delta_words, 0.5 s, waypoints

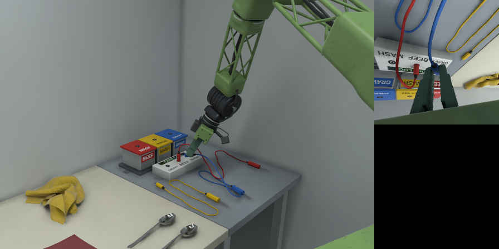R 19 575 1282, -48 88 5, -10 1 -100, 12. Base. Camera 662, 1 34 94, 100 -3 0

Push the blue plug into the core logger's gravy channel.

R left 27 up 6 away 15 tipaway 6 ccw 21 tipright 20 close 12 B500500500
